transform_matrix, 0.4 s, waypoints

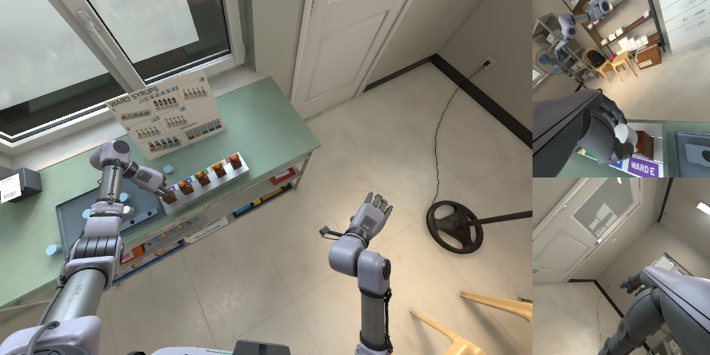R 390 -304 245, 37 -38 -85, 75 -42 52, 96, tips 15 -12 123, 26 105 124, 5 106 125, -16 106 122, -40 102 103. L 412 453 134, 0 0 -100, 30 95 0, 30, tips 15 -24 125, 23 -70 125, 5 -70 126, -12 -43 56, -28 -40 51. Base. Camera 216 6 916, 36 4 -93, 10 -99 0
right matrix: 0.549 0.749 0.370 0.390 0.825 -0.416 -0.383 -0.304 -0.133 0.516 -0.846 0.245; gripper: 0.096; thumb: 0.015 -0.012 0.123; index: 0.026 0.105 0.124; middle: 0.005 0.106 0.125; ring: -0.016 0.106 0.122; little: -0.040 0.102 0.103
left matrix: -0.953 0.302 -0.001 0.412 0.302 0.953 0.003 0.453 0.002 0.003 -1.000 0.134; gripper: 0.030; thumb: 0.015 -0.024 0.125; index: 0.023 -0.070 0.125; middle: 0.005 -0.070 0.126; ring: -0.012 -0.043 0.056; little: -0.028 -0.040 0.051
base: 0.000 0.000 0.000

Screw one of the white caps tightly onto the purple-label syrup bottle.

right matrix: 0.549 0.749 0.370 0.390 0.825 -0.416 -0.383 -0.304 -0.134 0.515 -0.846 0.244
left matrix: -0.929 -0.370 0.002 0.412 -0.370 0.929 0.001 0.452 -0.002 0.000 -1.000 0.133; gripper: 0.038; thumb: 0.015 -0.021 0.125; index: 0.023 -0.073 0.125; middle: 0.005 -0.074 0.126; ring: -0.012 -0.042 0.057; little: -0.028 -0.040 0.052
